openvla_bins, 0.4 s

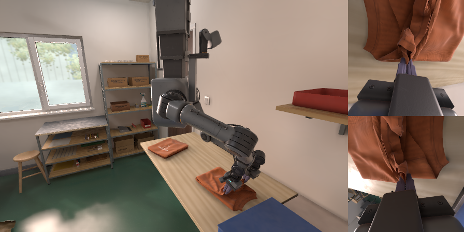R 316 448 1013, -16 83 53, 51 53 -67, 6. L 466 419 1109, -17 83 53, -51 -53 67, 6. Base. Camera 1587, -2 -96 -27

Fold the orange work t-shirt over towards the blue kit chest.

128 128 128 128 128 128 14 128 128 128 128 128 128 14 128 128 128
